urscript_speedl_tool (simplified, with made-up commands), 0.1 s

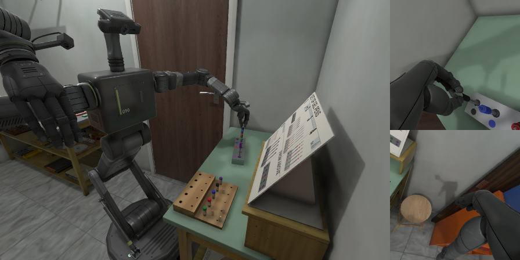R -277 152 340, 0 100 0, 80 0 -61, 96, tips 15 -12 123, 21 106 124, 4 106 125, -13 107 122, -28 104 102. L 287 447 1034, 2 100 2, -81 3 -59, 3, tips 16 -37 124, 23 -55 126, 7 -54 125, -10 -42 58, -22 -41 53. Base. Camera 589, -1 42 91, 100 2 0

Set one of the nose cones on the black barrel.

right: speedl(in_tool([0.001, -0.004, -0.001, 0.00, 0.00, 0.00]), a=5)
right: rq_move(0)
right: set_thumb([0.000, 0.000, 0.000])
right: set_index([0.000, 0.000, 0.000])
right: set_middle([0.000, 0.000, 0.000])
right: set_ring([0.000, 0.000, 0.000])
right: set_little([0.000, 0.000, 0.000])
left: speedl(in_tool([0.004, -0.005, 0.000, -0.01, 0.12, 1.70]), a=5)
left: rq_move(255)
left: set_thumb([0.000, 0.000, 0.000])
left: set_index([0.000, 0.000, 0.000])
left: set_middle([0.000, 0.000, 0.000])
left: set_ring([0.000, 0.000, 0.000])
left: set_little([0.000, 0.000, 0.000])
set_base([0.000, 0.000, 0.00])
